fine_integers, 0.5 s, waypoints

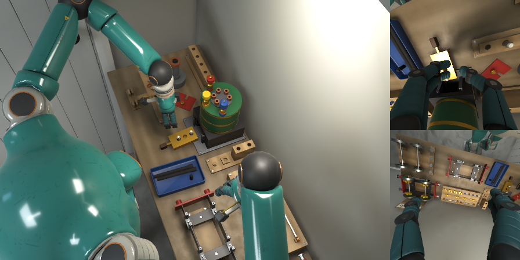R 295 -302 404, 1 0 -100, 0 100 0, 126, tips 0 -75 146, 12 74 147, -12 74 147. L 410 146 87, 4 -13 -99, 56 82 -9, 16, tips 0 17 145, 12 -16 146, -12 -16 147. Base. Camera 30 -445 1277, 31 38 -87, 80 -61 2
29478,-30242,40398,-10,31364,-71,12610,0,-7489,14558,1152,7366,14673,-1151,7366,14673,40958,14641,8714,8948,29267,-1770,1607,0,1705,14545,1151,-1606,14633,-1151,-1618,14694,0,0,0

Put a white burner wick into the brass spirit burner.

29454,-30245,40476,-13,31348,-83,12610,0,-7487,14559,1151,7361,14675,-1152,7361,14675,43609,25080,6895,8979,29340,-1721,1612,0,1655,14544,1151,-1645,14639,-1151,-1663,14700,0,0,0
